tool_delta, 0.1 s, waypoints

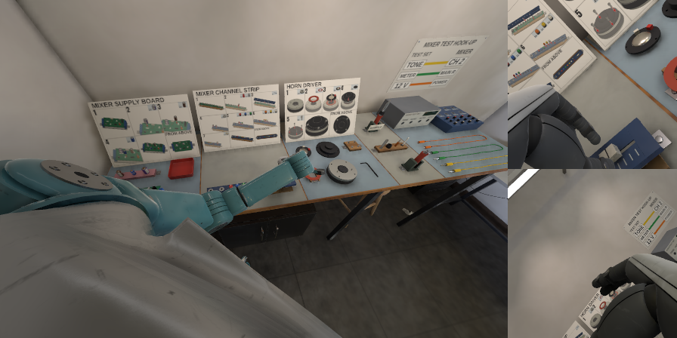R 478 191 82, -82 -10 57, 57 -2 82, 96, tips 15 -12 123, 21 106 124, 4 106 125. L 126 566 433, 0 100 0, 19 0 -98, 11, tips 16 -28 125, 15 -65 126, 7 -44 70. Base. Head 35 50. Camera 640, 0 77 64, 100 0 0

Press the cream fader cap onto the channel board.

R500500500 L500494497500507500499t500499500i501500500m500500502 B500500500 E504501
